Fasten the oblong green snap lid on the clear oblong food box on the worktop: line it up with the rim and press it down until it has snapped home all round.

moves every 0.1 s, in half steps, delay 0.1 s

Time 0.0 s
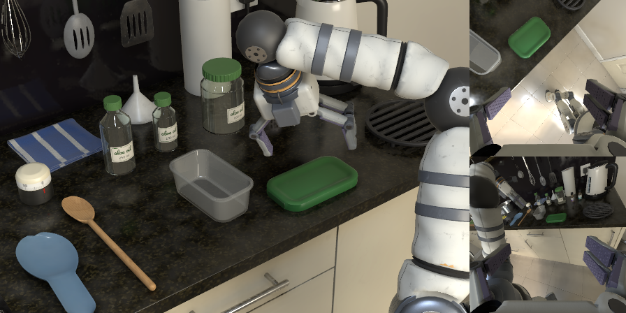C534 R629652478419541542556533576120e730664434 L524667502533591524594472481120e568630469

hold
L500502506501502502500
L502506516501506502500
L505512537503514503500
L508518555507524506500
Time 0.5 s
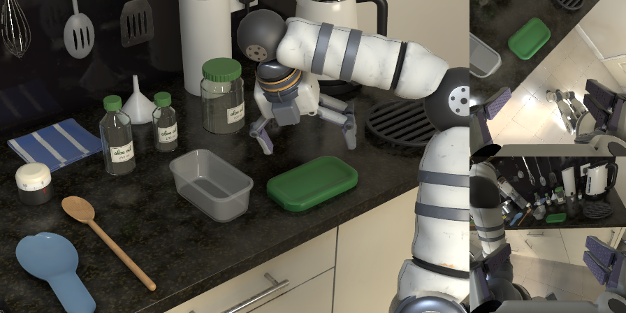C534 R630652478419541542556533576120e730664434 L524668505532592524593473477120e568631470

L510526571510530509500
L511532579510532509500
L510536584511534511500
L509540582511536511500e491528538
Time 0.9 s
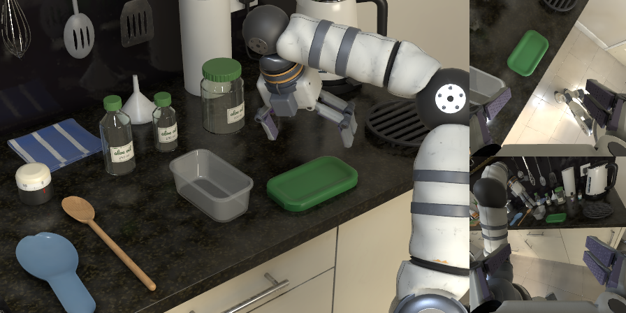C534 R630652478419541542556533576120e730664434 L526674520532592521587481455120e566634476

L511546579511536511500e491530540
L510552577512534510500e493532537
L508558572512534510500
L507564564512534510500
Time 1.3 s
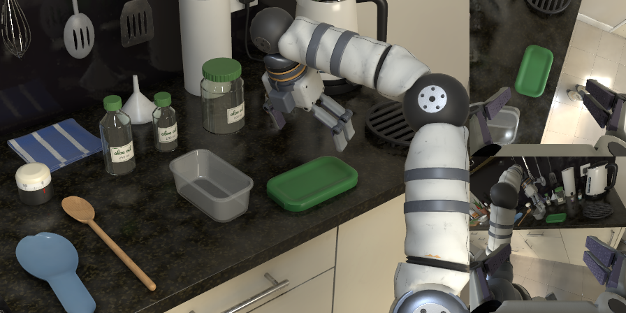C534 R630652478419541542556533576120e730664434 L528684536530593520574490434120e564641484

L507566553511534511500
L505568543510530509500
L503560531508522505500
L501546519506512504500
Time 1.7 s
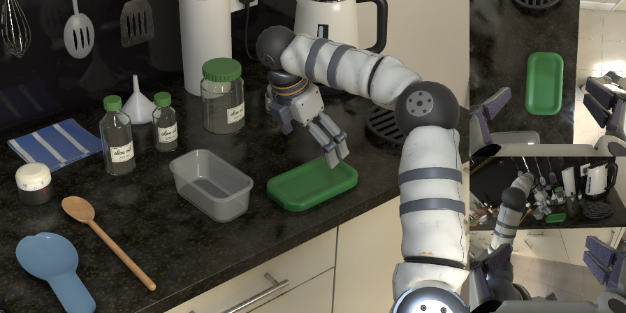C534 R630652478419541542556533576120e730664434 L529697545529594519559498419120e563646489

L501526508
L501512504501502502500
hold
hold
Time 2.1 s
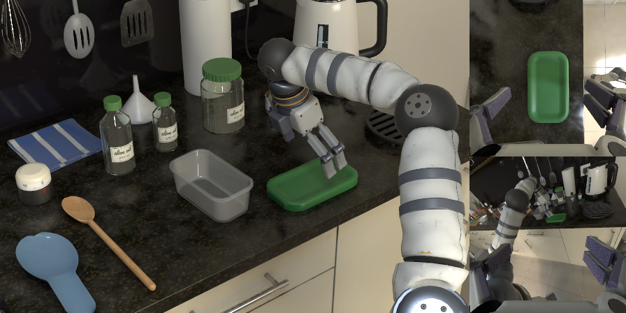C534 R630652478419541542556533576120e730664434 L529701546528594519557500418120e563647490

hold
L500508500
L500520500
L500540500e511516511
L502552499e512520515
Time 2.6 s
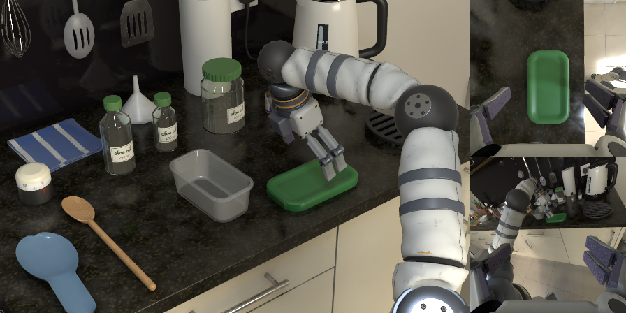C534 R629652478419541542556533576120e730664434 L529704546528594519557500418120e564649491

L502552499e507516512
L500540500e502512510
L499522498e502508506
L500508500
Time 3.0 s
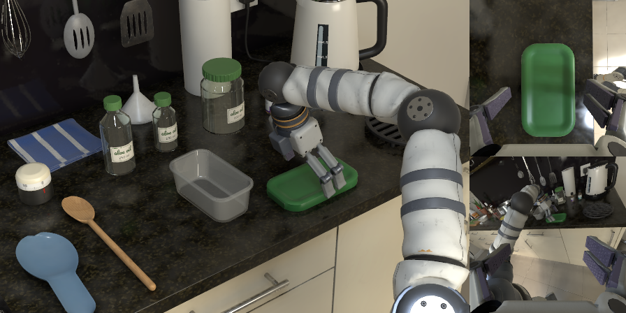C534 R629652478419541542556533576120e730664434 L529713546528594519557500418120e565651493

hold
L500498500500500500467
hold
hold
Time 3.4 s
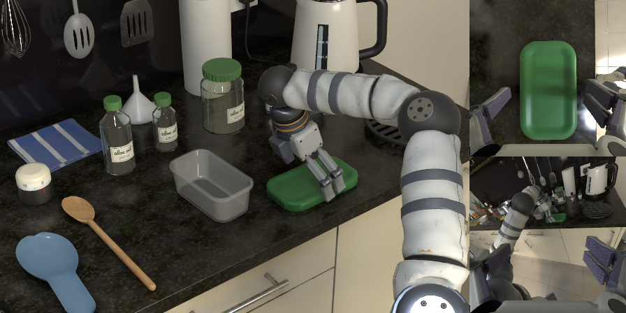C534 R629652478419541542556533576120e730664434 L529713546528594519557500418120e566652493

hold
hold
hold
hold
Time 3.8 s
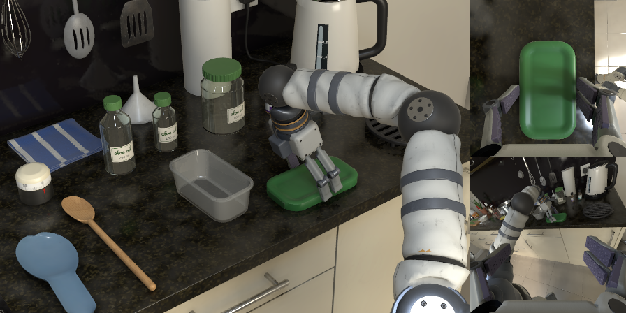C534 R629652478419541542556533576120e730664434 L529713546528594519557500418097e565651493

hold
L500488500
L498472501500498500500
L498458501500482500500
L496452500500462500500
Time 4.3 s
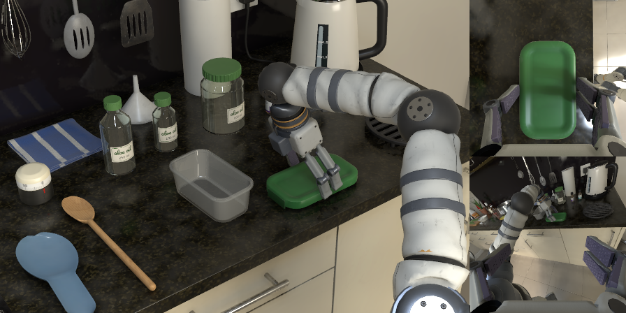C534 R629652478419541542556533576120e730664434 L529710546528594520558500419097e566650491

L491448499500448500500
L486446497500442500500e529488485
L482448496500438500500
L476450494500438500500
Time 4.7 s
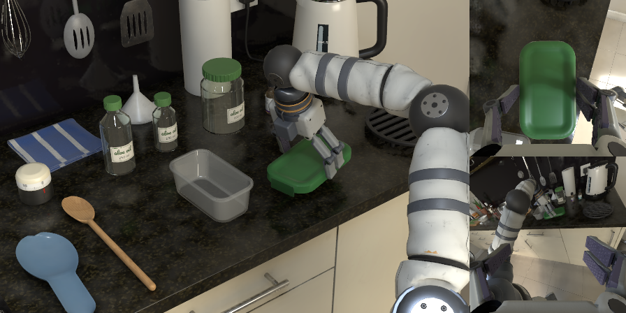C534 R629652478419541542556533576120e730664434 L527699546519594529584500446097e571647488

L469456492500438500500
L462462489501438502500
L455472487501438502500e509504501
L449480485500440500500e503510507
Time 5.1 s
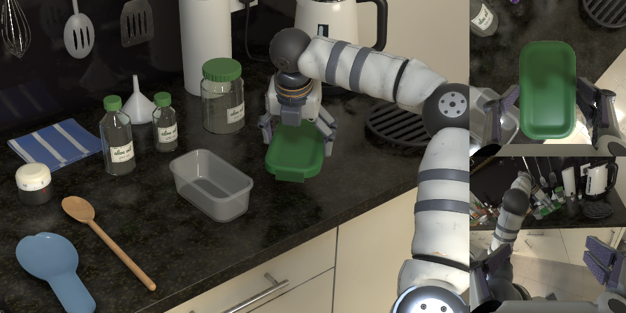C534 R629652478419541542556533576120e730664434 L520690544505594534599500487097e573646487

L449488485500442500500
L452494486498448501500
L464500490498460501500
L476500494500472500500
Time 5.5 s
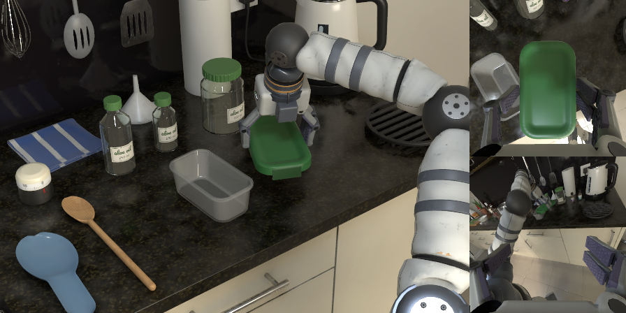C534 R630652478419541542556533576120e730664434 L510688541492594533597500526097e572648489

L490500497501486502500
hold
L500500500
hold
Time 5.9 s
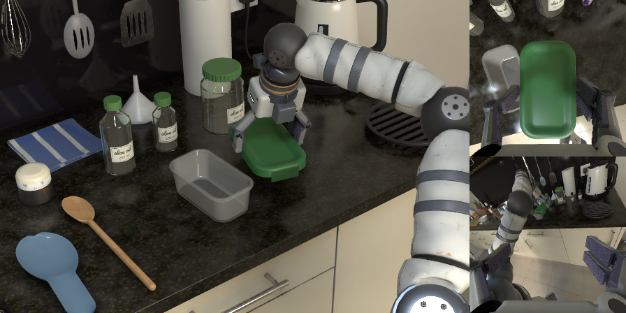C534 R630652478419541542556533576120e730664434 L508688540488594532594500534097e573648489

hold
L491500499499496503500
L480502499498492505500
L465504498493484511500
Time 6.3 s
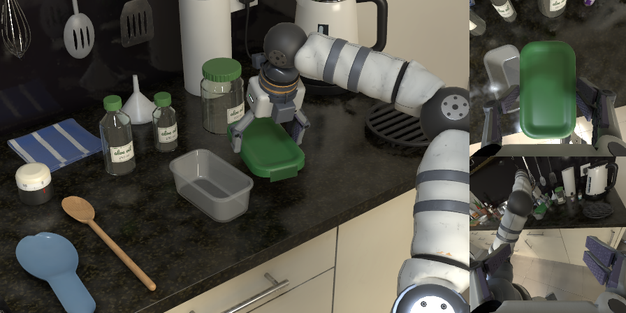C534 R630652478419541542556533576120e730664434 L507688540486594531593502537097e572649489

L450506497490478514500
L437506496490472519500
L432508496491470521500e473534529
L434514495489470521500e475542531
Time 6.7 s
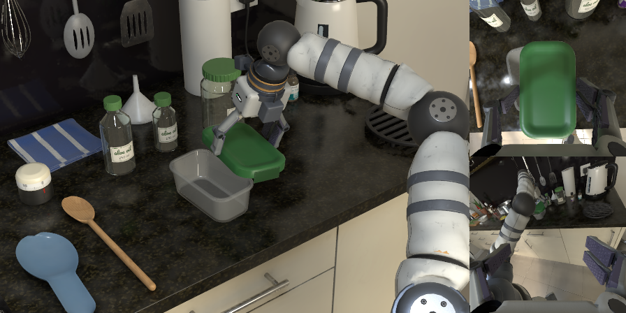C534 R629652478419541542556533576120e730664434 L495690539470593520584515552097e568654494

L439522497490472519500
L456528497494482513500
L473532497
L488520496
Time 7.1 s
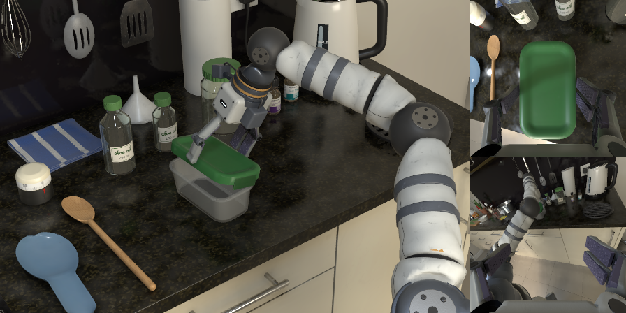C534 R629652478419541542556533576120e730664434 L485695539460591511574525562097e564660498

L492508495
L491504493
L491506493501500497500
L493508494506500493500
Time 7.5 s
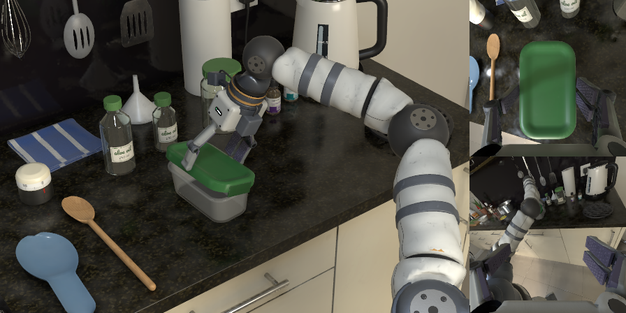C534 R629652478419541542556533576120e730664434 L483697537460591511574525562097e563660498

L493510494510500488500
L493512494515500482500
L493512494518500478500
L494512496518500480500
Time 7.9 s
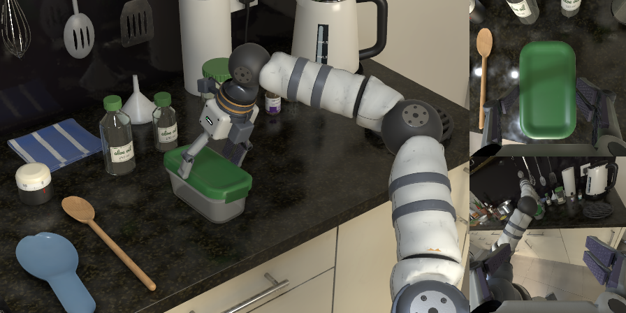C534 R629652478419541542556533576120e730664434 L482699536471594520576510564097e559656496

L494510496513500484500
L497512497507500491500
L499512498
L500518500
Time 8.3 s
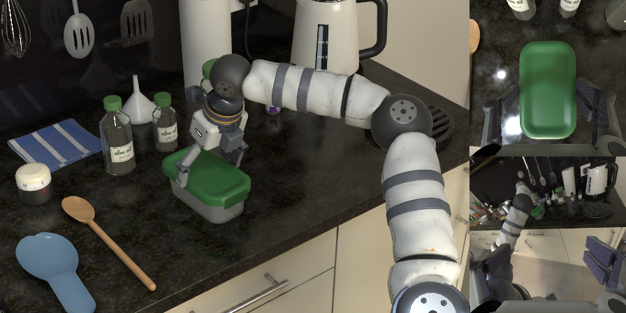C534 R630652478419541542556533576120e730664434 L481700535478594527577500564097e556654495

L500522500
L500528500
L500532500
hold
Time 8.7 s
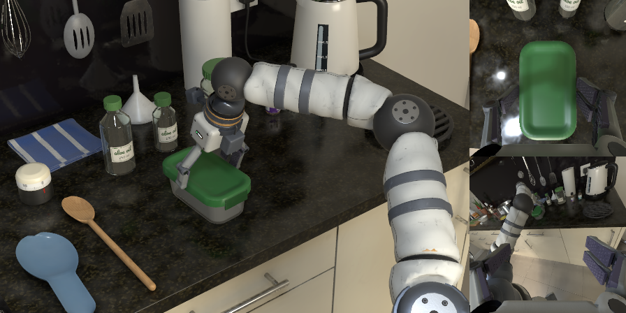C534 R630652478419541542556533576120e730664434 L482702535477593528577500564097e557654495

hold
hold
L498512501
L498502501497500497522e493508505
L498500501e495508504
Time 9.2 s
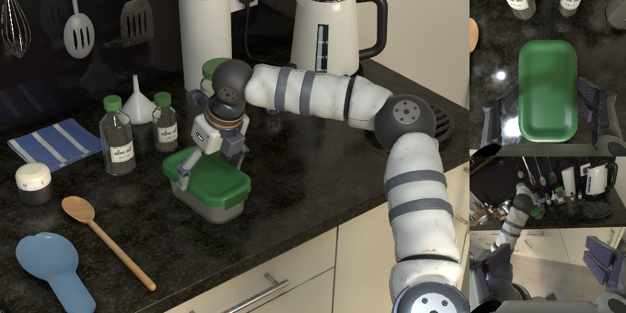C534 R630652478419541542556533576120e730664434 L481702535477594527577500564097e557655495

Le494504502
hold
hold
hold
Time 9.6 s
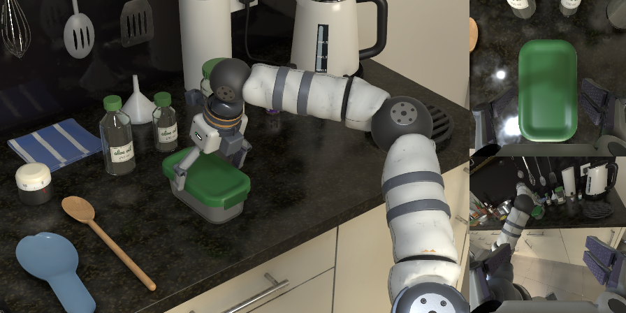C534 R629652478419541542556533576120e730664434 L481702535478594527577500564120e557655496

L502498499
L500486500
L502468499
L504440494
